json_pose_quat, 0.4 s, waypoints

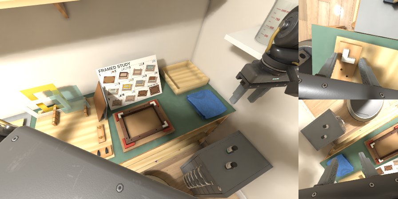R 450 -169 461, 0 0 -100, -42 91 0, 50. L -17 619 53, -1 -1 -100, 76 65 -1, 52. Base. Head 20 52. Camera 121 27 769, 58 21 -79, 34 -94 0
{"right": {"position": [0.450, -0.169, 0.461], "rotation": [0.002, 0.214, -0.977, 0.000], "gripper": 0.050}, "left": {"position": [-0.017, 0.619, 0.053], "rotation": [0.001, -0.417, -0.909, 0.005], "gripper": 0.052}, "base": [0.000, 0.000, 0.000], "head": [0.348, 0.907]}

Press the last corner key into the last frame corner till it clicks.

{"right": {"position": [0.450, -0.170, 0.462]}, "left": {"position": [-0.016, 0.618, 0.048], "rotation": [0.001, -0.420, -0.907, 0.004]}, "head": [0.347, 0.907]}
